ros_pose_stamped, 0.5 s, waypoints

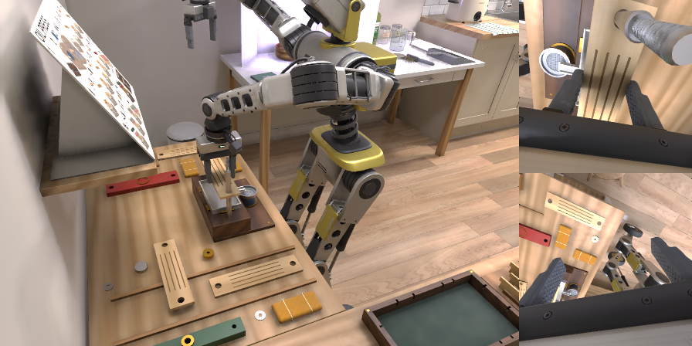R 360 -350 1192, 0 0 -100, -79 -61 0, 110. L 439 125 952, 0 0 -100, 100 2 0, 55. Base. Camera 650 957 1539, -30 -77 -56, -94 35 2
right_pose: {position: {x: 0.3600, y: -0.3501, z: 1.1921}, orientation: {x: 0.897, y: -0.442, z: 0.000, w: 0.002}}
right_gripper: {position: 0.1100}
left_pose: {position: {x: 0.4387, y: 0.1247, z: 0.9521}, orientation: {x: -0.701, y: -0.713, z: 0.002, w: 0.001}}
left_gripper: {position: 0.0552}
base: {forward: 0.0000, left: 0.0000, turn_left: 0.000}

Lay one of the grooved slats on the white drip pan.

right_pose: {position: {x: 0.3599, y: -0.3492, z: 1.1917}, orientation: {x: 0.897, y: -0.442, z: 0.000, w: 0.002}}
left_pose: {position: {x: 0.4386, y: 0.1244, z: 0.8936}, orientation: {x: -0.701, y: -0.713, z: 0.001, w: 0.000}}
left_gripper: {position: 0.0459}
